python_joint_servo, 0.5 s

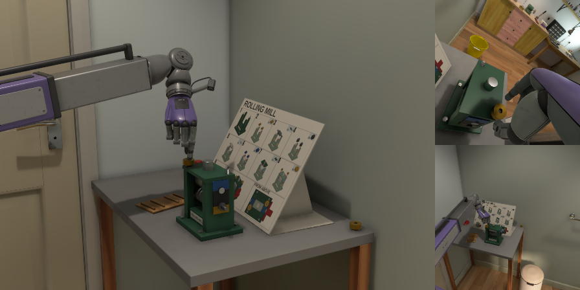R joints -14 97 217 -35 -112 109, 711 58 184, 0 0 -100, -23 -97 0, 21, tips 15 20 122, 15 75 123, 6 36 86, -8 31 78, -18 33 69. Torso joints 618. Base. Camera 265 -1266 555, 36 90 -25, 93 -37 -1
arm.servo_j([-0.246, 1.697, 0.217, -0.613, -1.955, 1.894])
arm.gripper.move(0.021)
arm.move_thumb(0.015, 0.020, 0.122)
arm.move_index(0.015, 0.075, 0.123)
arm.move_middle(0.006, 0.036, 0.086)
arm.move_ring(-0.008, 0.031, 0.078)
arm.move_little(-0.018, 0.033, 0.069)
torso.move(0.618)
base.move(0.000, 0.000, 0.000)

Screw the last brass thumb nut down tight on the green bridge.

arm.servo_j([-0.193, 1.709, 0.209, -0.626, -1.935, 1.840])
arm.gripper.move(0.020)
arm.move_middle(0.006, 0.037, 0.087)
arm.move_ring(-0.009, 0.031, 0.077)
arm.move_little(-0.018, 0.033, 0.071)
